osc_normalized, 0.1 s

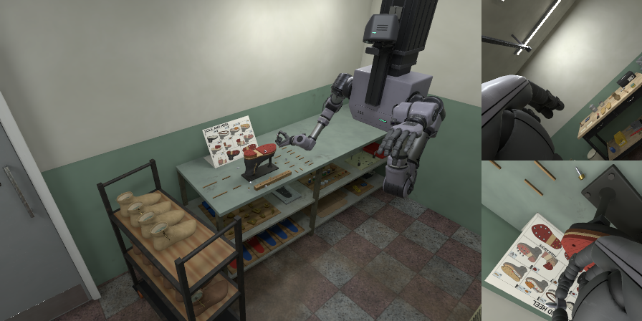R 121 -639 285, 13 -93 34, 15 -33 -93, 3, tips 15 31 109, 22 56 110, 5 44 67, -12 42 60, -27 38 54. L 514 339 734, 63 20 -75, -77 -1 -64, 96, tips 15 12 123, 26 -105 124, 5 -106 125, -16 -106 122, -40 -102 103. Base. Camera 1322 727 1232, -46 -71 -54, -82 56 -3

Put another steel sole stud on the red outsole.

[0.022, -0.008, 0.017, 0.012, -0.093, -0.043, 1.00, 0.000, 0.000, 0.000, 0.000, 0.000, 0.000, 0.000, 0.000, 0.000, 0.000, 0.000, 0.000, 0.000, 0.000, 0.000, 0.000, 0.000, 0.000, 0.000, 0.000, 0.000, -1.00, 0.000, 0.000, 0.000, 0.000, 0.000, 0.000, 0.000, 0.000, 0.000, 0.000, 0.000, 0.000, 0.000, 0.000, 0.000, 0.000, 0.000, 0.000]
